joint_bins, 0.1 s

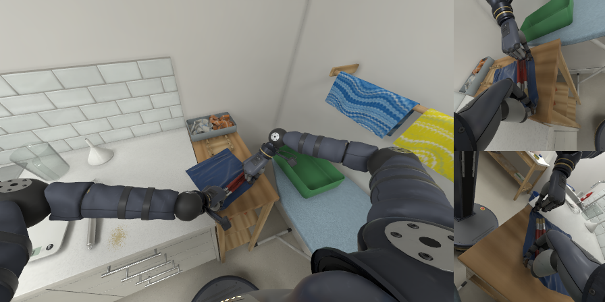R joints 55 61 -74 92 111 -66 -82, 454 -265 923, 0 0 -100, -17 99 0, 0, tips 16 40 122, 17 54 123, 7 45 63, -10 43 56, -22 42 51. L joints 79 14 -113 113 32 -54 72, 387 -89 930, 0 -1 -100, -63 77 -1, 0, tips 14 -40 125, 17 -51 126, 6 -45 63, -10 -43 56, -22 -41 51. Torso joints 798. Base. Head -20 46. Camera 125 -28 1511, 66 -24 -72, -34 -94 0

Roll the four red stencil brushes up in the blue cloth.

128 129 128 130 128 128 129 0 128 128 128 128 128 128 128 128 128 128 128 128 128 128 128 128 128 128 128 128 128 128 0 128 128 128 128 128 128 128 128 128 128 128 128 128 128 128 128 128 128 128 128 128
